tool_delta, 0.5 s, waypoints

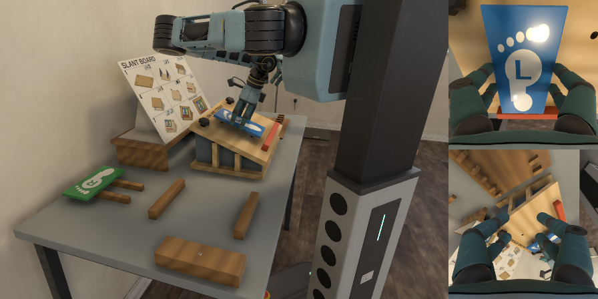R 194 253 1251, -32 90 -28, 66 0 -75, 40, tips 19 -28 131, 19 28 131, -19 28 131, -19 -28 131. L 59 338 982, -31 95 10, 32 0 95, 84, tips 19 50 132, 19 -50 132, -19 -50 131, -19 50 131. Base. Camera 499, 0 42 91, 100 0 0

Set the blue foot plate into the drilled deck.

R500500500500500500501t500500500i500500500m500501500r500500500 L501499514500501499485t500481500i500529498m500529498r500471498 B500500500
